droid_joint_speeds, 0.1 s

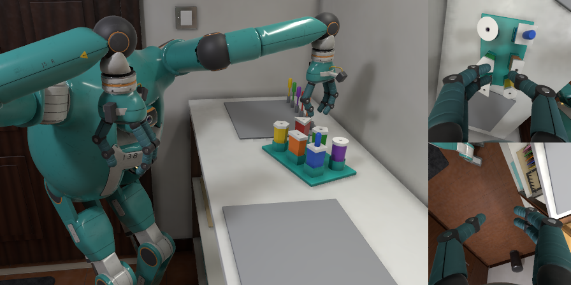R joints 114 90 -58 117 116 -106 41, 401 -273 1068, 0 0 -100, 95 31 0, 48, tips 0 -33 145, 12 32 147, -12 33 146. L joints 137 -3 105 88 -105 -96 10, 543 319 1025, 2 4 -100, -40 -92 -4, 29, tips 0 23 145, 12 -23 146, -12 -23 146. Torso joints 408. Base. Camera 922 -712 1434, -53 73 -44, 81 59 1

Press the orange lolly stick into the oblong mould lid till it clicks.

[0.00, -0.01, 0.00, 0.00, 0.00, 0.00, 0.01, 0.62, 0.000, 0.000, 0.000, 0.000, 0.000, 0.000, 0.000, 0.000, 0.000, -0.04, 0.39, -0.02, 0.24, -0.12, 0.15, -0.61, 0.77, 0.000, 0.000, 0.000, 0.000, 0.000, 0.000, 0.000, 0.000, 0.000, 0.000, 0.000, 0.000, 0.00]
